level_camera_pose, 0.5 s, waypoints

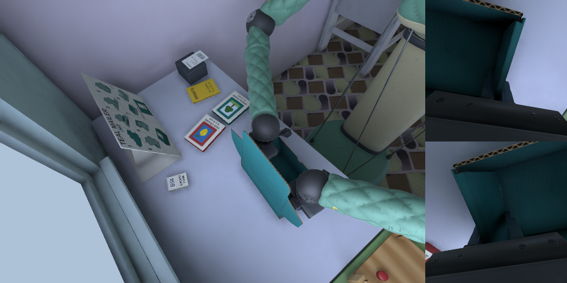R 87 811 378, -1 100 0, 48 1 -88, 36. L 193 813 188, 0 100 0, 49 0 -87, 8. Base. Camera 839, -11 87 49, 99 12 0
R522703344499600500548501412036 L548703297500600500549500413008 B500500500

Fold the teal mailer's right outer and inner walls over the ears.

R520702348500600500548499412015 L548703298500600500548500412005
